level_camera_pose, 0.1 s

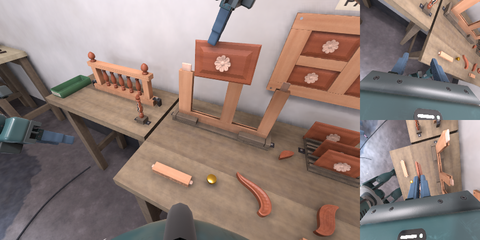R 82 106 408, -28 96 10, 43 3 90, 5. L -321 325 279, 43 79 44, 90 -35 -26, 58. Base. Head 0 42. Camera 501, 0 67 74, 100 0 0
R520527352472596510543503590005 L420581320543579544590465474058 B500500500 E500500

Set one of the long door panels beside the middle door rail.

R520526352472596509543503590000 B544517500 E500499
